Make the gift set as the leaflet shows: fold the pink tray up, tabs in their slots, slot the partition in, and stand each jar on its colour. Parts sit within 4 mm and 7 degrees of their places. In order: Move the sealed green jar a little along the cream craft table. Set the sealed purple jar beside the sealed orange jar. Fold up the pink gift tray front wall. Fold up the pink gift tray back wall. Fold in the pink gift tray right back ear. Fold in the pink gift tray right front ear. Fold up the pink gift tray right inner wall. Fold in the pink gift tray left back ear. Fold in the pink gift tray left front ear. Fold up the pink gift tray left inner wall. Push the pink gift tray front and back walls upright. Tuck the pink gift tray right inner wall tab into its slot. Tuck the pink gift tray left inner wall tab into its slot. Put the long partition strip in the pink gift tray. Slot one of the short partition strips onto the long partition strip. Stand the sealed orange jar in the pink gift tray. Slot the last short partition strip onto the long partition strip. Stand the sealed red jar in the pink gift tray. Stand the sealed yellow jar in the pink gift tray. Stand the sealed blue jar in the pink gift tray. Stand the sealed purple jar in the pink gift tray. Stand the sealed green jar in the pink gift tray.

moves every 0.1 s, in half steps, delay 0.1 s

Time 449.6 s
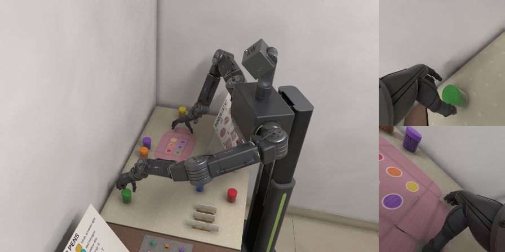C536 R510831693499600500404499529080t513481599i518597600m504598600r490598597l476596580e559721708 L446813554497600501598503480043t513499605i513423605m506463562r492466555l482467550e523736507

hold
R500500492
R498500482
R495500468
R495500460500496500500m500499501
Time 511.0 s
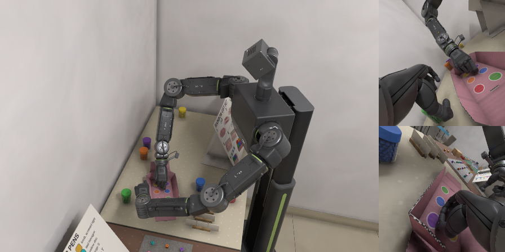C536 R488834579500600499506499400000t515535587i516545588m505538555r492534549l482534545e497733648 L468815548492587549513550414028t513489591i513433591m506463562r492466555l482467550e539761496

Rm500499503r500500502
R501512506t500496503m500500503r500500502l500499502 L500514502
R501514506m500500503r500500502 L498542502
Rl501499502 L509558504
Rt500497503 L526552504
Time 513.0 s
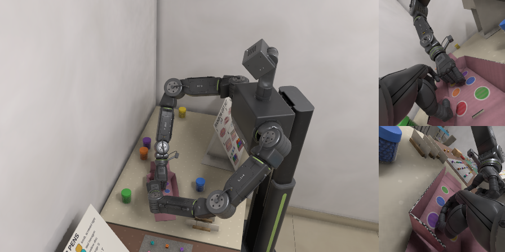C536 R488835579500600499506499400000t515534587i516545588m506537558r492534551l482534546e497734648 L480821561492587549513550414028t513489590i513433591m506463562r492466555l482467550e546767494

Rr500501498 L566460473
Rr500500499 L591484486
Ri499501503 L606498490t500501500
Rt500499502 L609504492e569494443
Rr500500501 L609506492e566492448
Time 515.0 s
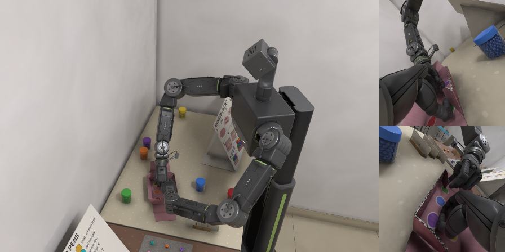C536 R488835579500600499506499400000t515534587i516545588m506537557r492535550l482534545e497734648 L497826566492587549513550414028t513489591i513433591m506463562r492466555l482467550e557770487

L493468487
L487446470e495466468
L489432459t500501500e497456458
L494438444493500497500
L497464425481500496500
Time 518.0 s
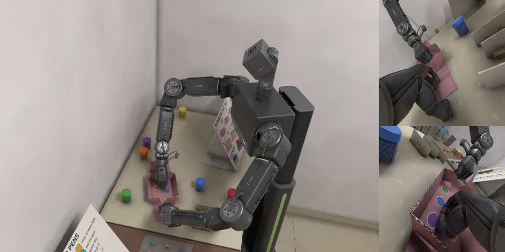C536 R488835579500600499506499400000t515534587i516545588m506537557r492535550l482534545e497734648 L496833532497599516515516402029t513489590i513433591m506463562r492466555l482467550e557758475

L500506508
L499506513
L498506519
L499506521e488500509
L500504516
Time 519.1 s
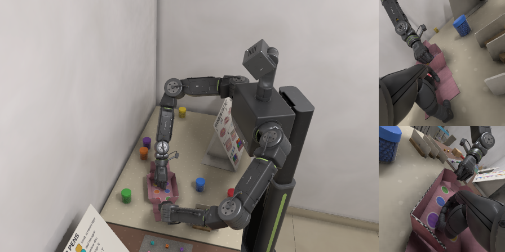C536 R488835579500600499506499400000t515534587i516545588m506537557r492535550l482534545e497734648 L496833534497599515515515402030t513490591i513433591m506463562r492466555l482467550e555757476

L500472516
Rm500500499r500500499 L499472521t500496498
L499474523
L499480523t499495498
Rt500499502i499503503m500500501 L499488521
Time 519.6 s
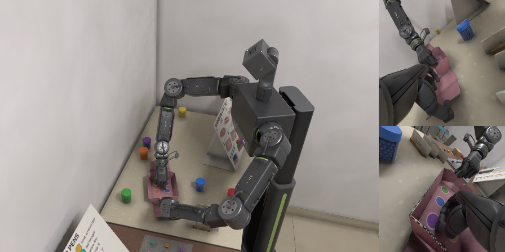C536 R488835580500600499506499400000t515534587i516544587m506537556r492535550l482534545e497734648 L496827536497599515515515402030t514491591i513433591m506463562r492466555l482467550e555754474

Rt500498503i499503504r500500501l500500501 L499496515t499496498
Ri499504504m500500502r500499502
Rl500500502
Rm500500502 Lt498498499
Rr500500501
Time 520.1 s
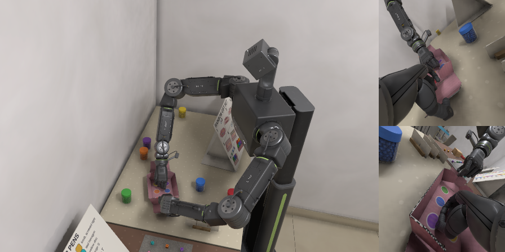C536 R488835580500600499506499400000t515534587i516544587m506537557r492534551l482534546e497734648 L496825538497599515515515402027t514487590i513433591m506463562r492466555l482467550e554753474

Rl501499501 Lt498499499
Rr500500501
Rm500500501 L501502504t498500500
Rt500497503 L503494495
L505494485t498500500
L506508474t499500500
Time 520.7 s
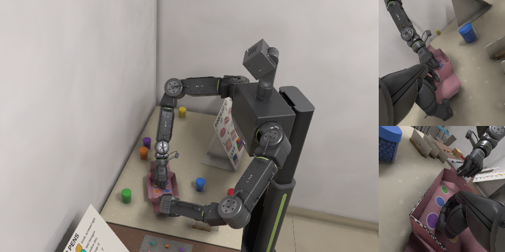C536 R488835580500600499506499400000t515534587i516544587m506536559r492534553l482533548e497734648 L496825538497599515515515402027t512488590i513433591m506463562r492466555l482467550e554753474

Rt500498503 L508526470t500501500
L504540474t501501500
L501542485
Rm500500499 L501538496
L501528504t501501500
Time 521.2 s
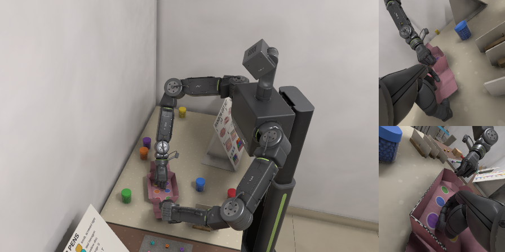C536 R488835580500600499506499400000t515534587i516544587m506536559r492534553l482533548e497734648 L497830533497599516515516402028t512488590i513433591m506463562r492466555l482467550e557756474

L499516513
Rt500497503 L498506517
Rm499500501 L496502519e488500509
L497496523e487494505
L496484528
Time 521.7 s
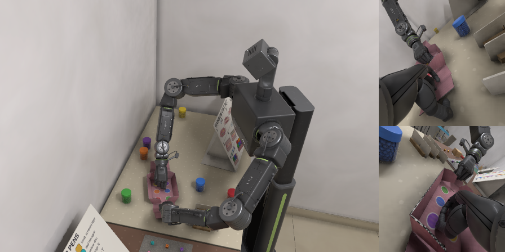C536 R488835580500600499506499400000t515534587i516544587m506536559r492534553l482533548e497734648 L497833534497599515515515402028t513489590i513433591m506463562r492466555l482467550e556758476

L497470531
L496460536
L495458540
L494454546502500500500
L493454553504500499500
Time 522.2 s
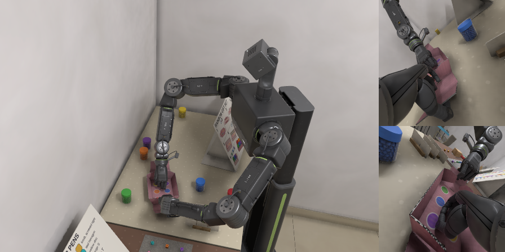C536 R488835580500600499507499400000t515534587i516544587m505536559r492534553l482533548e497733648 L496828541497599515515515402029t513489590i513433591m506463562r492466555l482467550e553755476

L493454559510500500500
L492462563517500502500
L489470568523500503500e489518523
L490480572528500504500e494530528
L490492574532500505500t499499500e498544535
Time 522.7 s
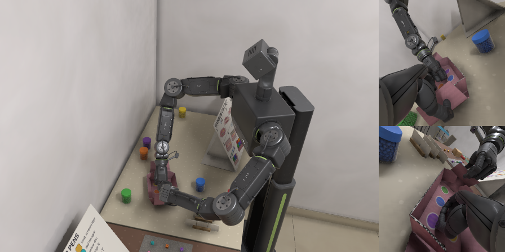C536 R488835580500600499506499400000t515534587i516544587m505536559r492534553l482533548e497734648 L493818554496597525515525404030t514490591i513433591m505463562r492466555l482467550e549755479

L491498568532498505500t499499500
L494502546
L497494521509498502500
L501470504494500499500
L501446494481500498500
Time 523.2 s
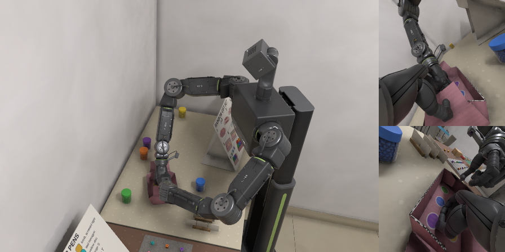C536 R488835580500600499507499400000t515534587i516544587m505536559r492534553l482533548e497733648 L492816565494592539514540409028t512489591i513433591m506463562r492466555l482467550e549760483

L503436487472500494500
L503440485468500495500
L503460487476500495500
L500478492485500497500e483458496
hold
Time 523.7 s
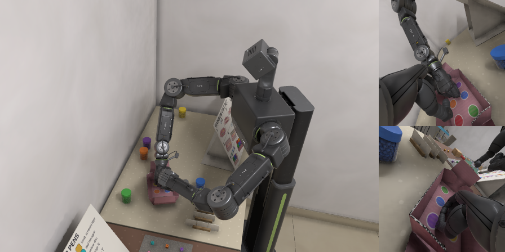C536 R488835580500600499507499400000t515534587i516544587m505536559r492534553l482533548e497734648 L492806563496597523515523404028t512489591i513433591m506463562r492466555l482467550e544747479

L500496500
hold
hold
hold
L497498497502486498500
L496496491503470493500
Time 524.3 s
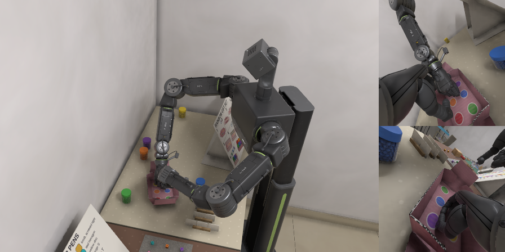C536 R488835580500600499507499400000t515534587i516544587m505536559r492534553l482533548e497733648 L492805562497598520516521403028t512489591i513433591m506463562r492466555l482467550e543744479

L495496487502458491500
L497496486504454491500
L495496489504454491500
L497498488504454491500
L498500490504454491500
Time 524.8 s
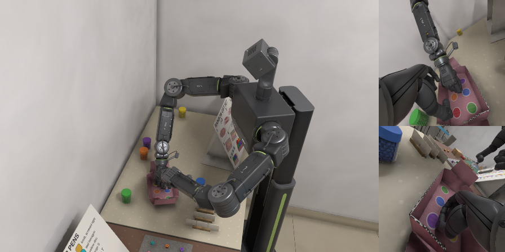C536 R488835580500600499507499400000t515534587i516544587m505536559r492534553l482533548e497734648 L491804560496598521542521412028t512489591i513433591m506463562r492466555l482467550e544740475

L499502494506454490500
L499504496506454492500
L499504496506454492500
L501506496507452494500
L501508496507452494500
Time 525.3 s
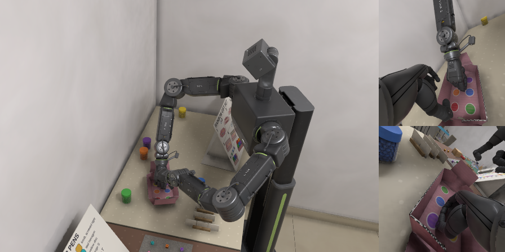C536 R488835580500600499506499400000t515534587i516544587m505536559r492534553l482533548e497734648 L491805558495597524572520433028t512489591i513433591m506463562r492466555l482467550e551747473

L504512499507452494500
L504514501509452494500e534560513
L505516505509452496500
L508518508509452496500
L508522510510454498500
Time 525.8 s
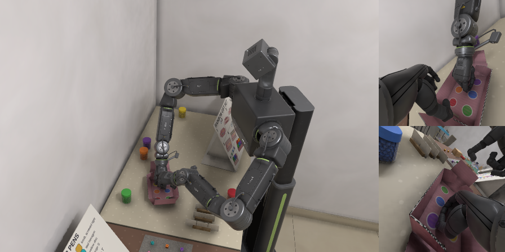C536 R488835580500600499507499400000t515534587i516544587m505536559r492534553l482533548e497734648 L491807558491596527590519460028t512489591i513433591m506463562r492466555l482467550e557758475

L511524512512454497500
L511524514512454497500
L511524514512454497500
L511524514510456498500
L511524512510458498500
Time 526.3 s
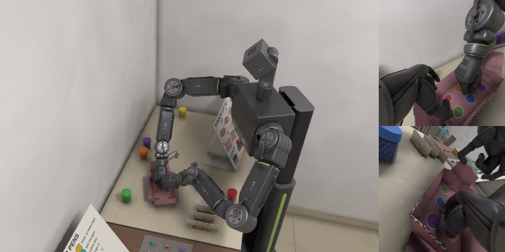C536 R488835580500600499507499400000t515534587i516544587m505536559r492534553l482533548e497734648 L493811560484594531598519494028t512489591i513433591m506463562r492466555l482467550e565771482

L508518510506470499500
L506510507504482499500e506516519
hold
hold
hold
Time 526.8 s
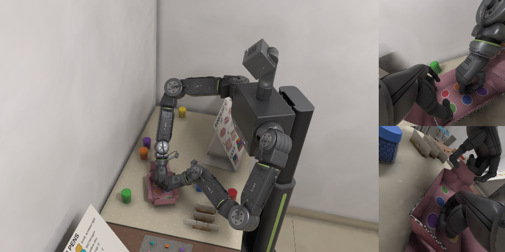C536 R488835580500600499507499400000t515534587i516544587m505536559r492534553l482533548e497734648 L494815562478592531597518515028t512489591i513433591m506463562r492466555l482467550e568778488

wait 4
L502502500
hold
hold
hold
Li500499500
Lt501504503i499494502m499500504r499500501
Lt502514509i500480505m498490521r499499513l500501505
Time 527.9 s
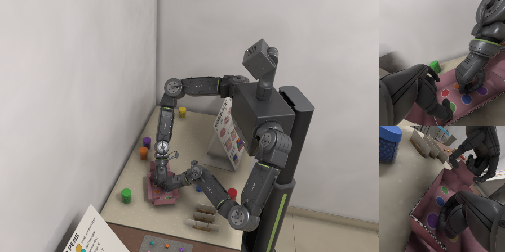C536 R488835580500600499507499400000t515534587i516544587m505536559r492534553l482533548e497734648 L495815562478592531597518515029t512489591i513432591m505463562r492466555l482467550e568778488

Lt501526508i503467501m498461534r497481535l499496524
Lt500534499i504468497m498434525r496445538l495467537
Lt499528491i504480495m500437506r497426517l492433519
Lt499517490i503490496r500442497l491437499
Ll497463485
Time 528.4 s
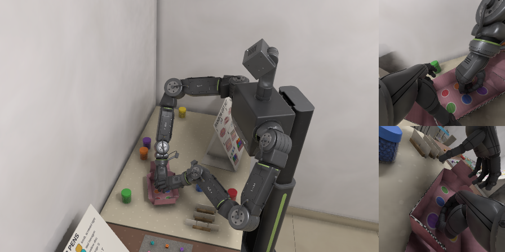C536 R488835580500600499507499400000t515534587i516544587m505536559r492534553l482533548e497734648 L495815562478592531597518515081t513527594i517393592m503397595r488405596l476419588e568778488

Lt499502497r501492495l501489490
L500504500i500499499l501494494
L496526501t500500499
L492548500l499496495
L479548497
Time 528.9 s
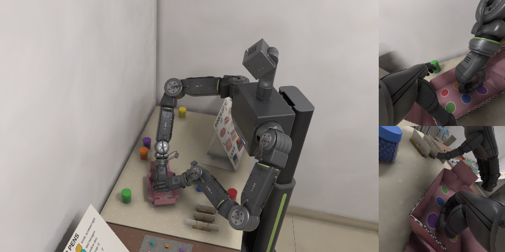C536 R488835580500600499507499400000t515534587i516544587m505536559r492534553l482533548e497734648 L494817562478592531597518515081t513531589i518390590m504390591r489389588l474396571e568778488

L466532493l500499499
L456512494501500496500
L454504494502500491500
L466506493502500481500
L481514496503500475500e460480503
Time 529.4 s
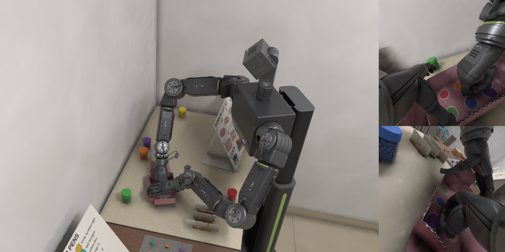C536 R488835580500600499506499400000t515534587i516544587m505536559r492534553l482533548e497734648 L487822561482593532598514515081t514531588i518390589m504390591r489389588l474394569e565778491

L492518500503500469500
L498518500503500469500t498497503i500503502m500502502r501502502l501502503
L502512500503500479500t499495505i500505504m500505504r501505504l501504505
L504504499l501504505
L508498498500500502500i500503503m500505504r500501500l501504505
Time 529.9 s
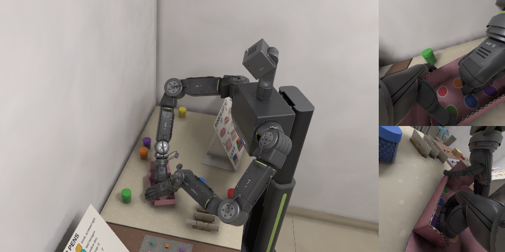C536 R488835580500600499507499400000t515534587i516544587m505536559r492534553l482533548e497734648 L486825560501594535599494515081t514530590i518394592m504394594r490392591l475398574e558774491

L508496498t499500500i500504503m500504504r499499499
L510496498499500506500i500504503m500504503l501502502
L510496498t499496503i500502501m500500499l501502502
L510494498499500504500t499494504i499499499
L508494498499500504500t499493505i499500500m500500499l500503502
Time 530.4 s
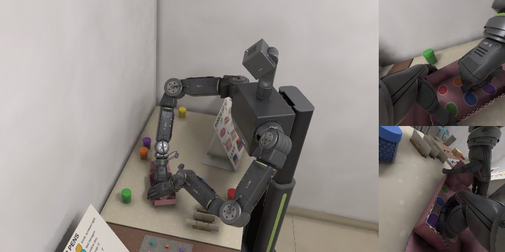C536 R488835580500600499507499400000t515534587i516544587m505536559r492534553l482533548e497734648 L488824560498594535599496515081t514528592i518397595m504397597r489392590l476401577e560775490

Lt499496503i499501501m500501501
R503508503 Lt499498501i500503502l500501501
R501478506t500495503i499506504m500500501r500500501l500500501 Li500504502m500502501l500501501
R501444506t500491503i498509504m500500502r500500502 Lt499498501m500502501
R501410504t499489503i498511503l500500502 L502498500
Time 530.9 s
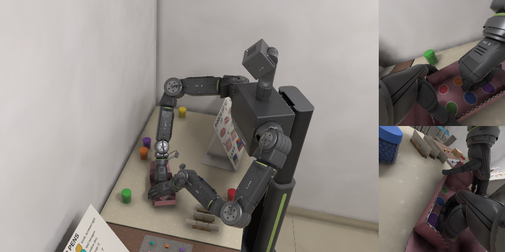C536 R488833580500600499507499400000t515531589i516548590m505536560r492534553l482533548e497733648 L488824560497594534599498515081t514525594i517398595m504398597r489392590l476404580e561775489

R503394503m500500502r500500502
R502390510t500496500
R499398521498498498500e513422538
R491422549493496497500e529462582 Lt499498501i500502502m500501501
R484452575487494497500 Li500503502
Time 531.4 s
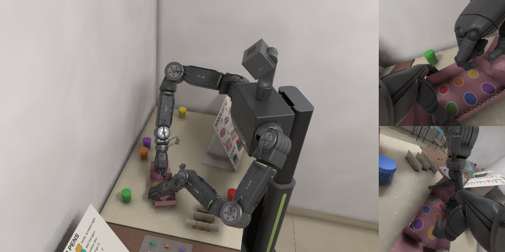C536 R488812582500600499507499400012t514522590i514557592m505536562r492534555l482533550e497714651 L488823560497594534599498515081t513524595i517399596m504399598r489392590l476405580e561775489

R481478597483494498500 Lt500497502
R477492606481492498500 Li500503502m500501501l500501501
R478500610481492498500 Lt500497502m500501501
R478502610481492498500 Lt500496502i500504502m500502501l500502502
R479502607481494498500 Lt500495503i500506503m500504502r500501501l500502502
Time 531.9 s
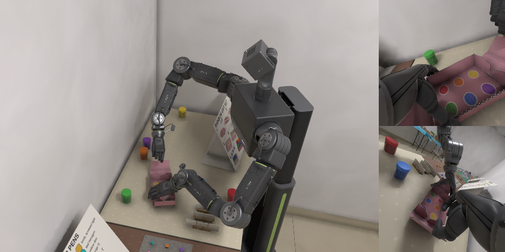C536 R483808602502599486512486402012t514522590i514557592m505536562r492534555l482533550e508720676 L488823560497594534599498515081t513522597i517400597m504400599r489392590l476406581e561776489

R479502599481494498500 Lt500494503
R485502571485496499500 Lt500493503i500505503m500504502l500502501
R493502541 Lt500496502m500502501l500502501
Lt500499500i500502501
R500500502 Li500501500m500502501l500501501
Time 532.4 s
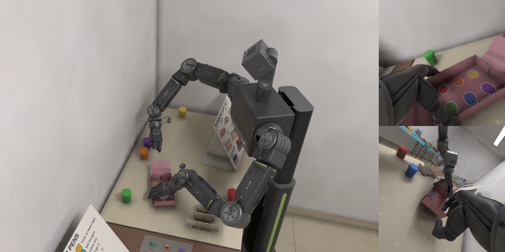C536 R479808618503597476515475404012t514522590i514557592m505536562r492534555l482533550e517727687 L488823560497594534599498515081t513518599i517404600m504404601r489393591l476409583e561776489

Lt500501500l500501501
Li500499500m500501501
Ll500501501
Li500500501l500501501
Li500501501
Lt500499501i500502501l500502501
R502498498 L503500497
